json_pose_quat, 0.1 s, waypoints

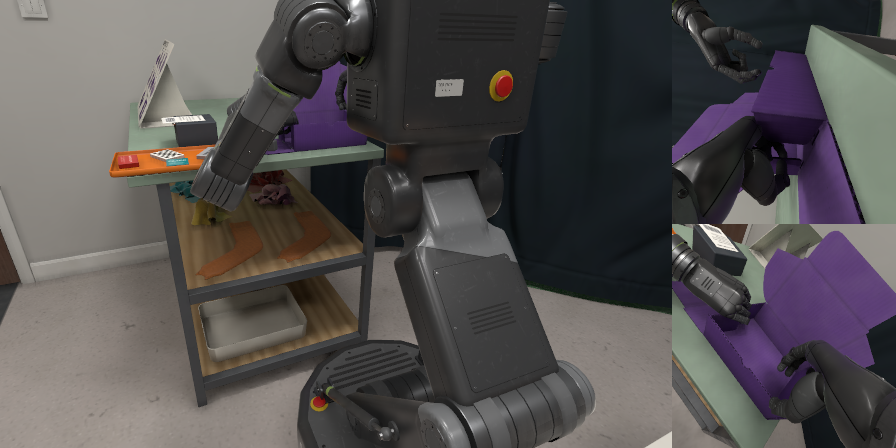R 483 -53 938, 3 0 -100, 92 39 3, 40, tips 15 19 124, 24 74 126, 6 74 125, -10 40 66, -22 39 60. L 565 126 853, 76 -17 -63, -7 94 -34, 0, tips 12 -37 106, 19 -51 107, 7 -46 63, -10 -43 56, -22 -42 51. Base. Camera -611 444 1148, 83 -35 -44, -38 -93 2
{"right": {"position": [0.483, -0.053, 0.938], "rotation": [0.013, 0.553, 0.833, 0.009], "gripper": 0.040, "thumb": [0.015, 0.019, 0.124], "index": [0.024, 0.074, 0.126], "middle": [0.006, 0.074, 0.125], "ring": [-0.010, 0.040, 0.066], "little": [-0.022, 0.039, 0.060]}, "left": {"position": [0.565, 0.126, 0.853], "rotation": [0.405, -0.103, 0.897, -0.144], "gripper": 0.000, "thumb": [0.012, -0.037, 0.106], "index": [0.019, -0.051, 0.107], "middle": [0.007, -0.046, 0.063], "ring": [-0.010, -0.043, 0.056], "little": [-0.022, -0.042, 0.051]}, "base": [0.000, 0.000, 0.000]}

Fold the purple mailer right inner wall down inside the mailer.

{"right": {"position": [0.475, -0.035, 0.930], "rotation": [0.018, 0.650, 0.759, 0.022], "middle": [0.006, 0.074, 0.126], "little": [-0.021, 0.039, 0.060]}, "left": {"position": [0.566, 0.126, 0.849], "rotation": [0.404, -0.102, 0.898, -0.143], "thumb": [0.016, -0.044, 0.103], "index": [0.020, -0.045, 0.104], "middle": [0.007, -0.045, 0.063], "ring": [-0.011, -0.043, 0.056], "little": [-0.021, -0.041, 0.051]}, "base": [0.000, 0.000, 0.001]}
